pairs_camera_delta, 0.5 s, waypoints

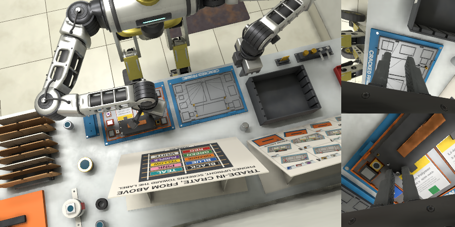R -70 1 1011, 2 29 96, -96 -28 11, 14. L 244 -153 959, 2 29 96, 24 93 -28, 25. Base. Camera 989, -2 -29 -96

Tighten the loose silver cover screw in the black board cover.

R: position x=+0 y=+0 z=-1 rotation rx=-1.3 ry=-16.7 rz=-54.9 | L: rotation rx=+0.1 ry=+0.1 rz=+0.0 | base forward=+0 left=+0 turn_left=+0.0
